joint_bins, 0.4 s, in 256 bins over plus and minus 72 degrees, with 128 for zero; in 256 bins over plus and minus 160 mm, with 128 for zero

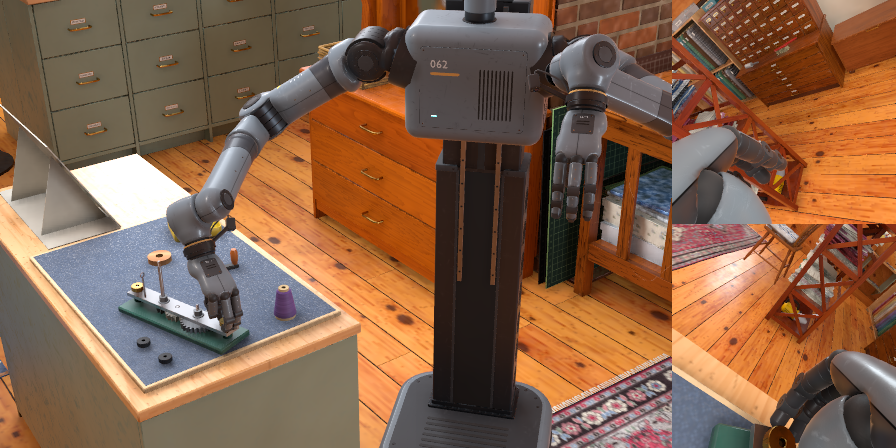R joints -3 59 -7 94 85 -57 -51, 500 -431 68, -1 -1 -100, 69 73 -1, 24, tips 17 26 123, 25 67 124, 6 66 123, -14 42 56. L joints 42 65 -19 129 58 -98 54, 559 215 435, 0 1 -100, -100 1 0, 96, tips 17 13 122, 29 -106 123, 6 -107 125, -18 -107 121. Torso joints 721. Base. Camera 1977 252 1094, -85 -26 -45, -27 96 -3

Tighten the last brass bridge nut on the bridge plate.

165 122 110 90 141 75 48 64 128 128 128 128 128 128 128 128 128 128 127 129 128 128 128 128 128 128 128 255 128 128 128 128 128 128 128 128 128 128 128 128 128 128 128 128
